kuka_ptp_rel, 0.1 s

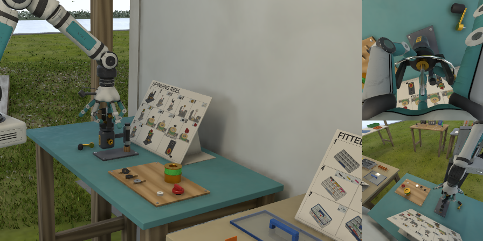R joints 19 15 116 0 49 -22, 496 -146 139, 0 0 -100, 100 7 0, 47, tips 0 -31 132, 113 -37 129, 18 25 133, -18 26 132, -110 -35 132. Torso joints 675. Camera -685 -1595 655, 72 64 -26, 67 -74 4

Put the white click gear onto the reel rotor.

PTP_REL {A1 0.01, A2 0.00, A3 -0.05, A4 -0.01, A5 0.05, A6 -2.64}
GRIP(46.9)
SET_little({little_x -1.1, little_y -1.2, little_z -1.1})
